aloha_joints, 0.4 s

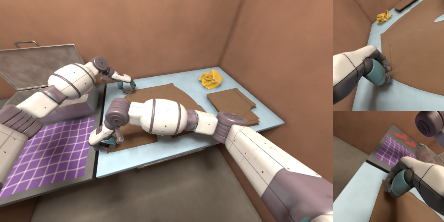R joints 84 8 -81 109 66 -66 -9, 427 300 868, 1 0 -100, -23 97 0, 5, tips 22 50 149, 29 72 151, 6 78 152. L joints 86 45 -57 69 95 -66 -51, 856 321 870, 1 0 -100, -47 88 0, 11, tips 22 -46 150, 30 -75 153, 6 -79 152. Torso joints 453. Base. Head 3 49. Camera 207 3 1407, 66 3 -75, 5 -100 0
[1.499, 0.792, -1.001, 1.199, 1.656, -1.150, -0.884, 0.09, 0.022, -0.046, 0.150, 0.030, -0.075, 0.153, 0.006, -0.079, 0.152, 1.465, 0.139, -1.411, 1.899, 1.147, -1.160, -0.160, 0.04, 0.022, 0.050, 0.149, 0.029, 0.072, 0.151, 0.006, 0.078, 0.152, 0.453, 0.000, 0.000, 0.000, 0.048, 0.851]

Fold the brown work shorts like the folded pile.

[1.498, 0.788, -1.003, 1.190, 1.654, -1.152, -0.888, 0.15, 0.022, -0.039, 0.152, 0.030, -0.076, 0.154, 0.006, -0.079, 0.154, 1.463, 0.139, -1.413, 1.894, 1.146, -1.158, -0.164, 0.13, 0.022, 0.041, 0.152, 0.029, 0.075, 0.154, 0.006, 0.078, 0.154, 0.452, 0.000, 0.000, 0.000, 0.048, 0.851]
